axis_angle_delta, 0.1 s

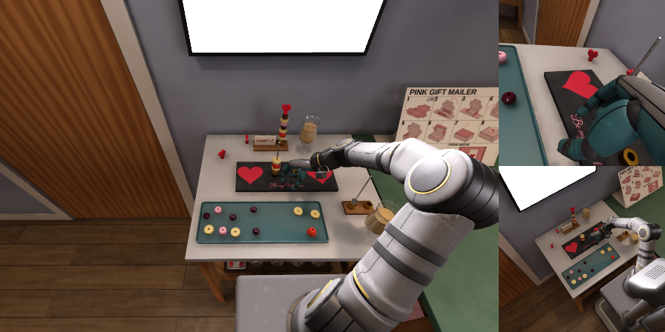R 457 22 90, -27 32 -91, 76 65 0, 21, tips 13 16 104, 12 63 105, 6 37 62. Base. Head -1 50. Camera 17 157 696, 65 -1 -76, -1 -100 0

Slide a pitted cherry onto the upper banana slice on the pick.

position: -2.3 5.6 -1.0; rotation: 0.00 0.06 1.00 7.3; gripper: 2.1; thumb: 0.0 0.0 0.0; index: 0.0 0.0 0.0; middle: 0.0 0.0 0.0
base: 0.0 0.0 0.0
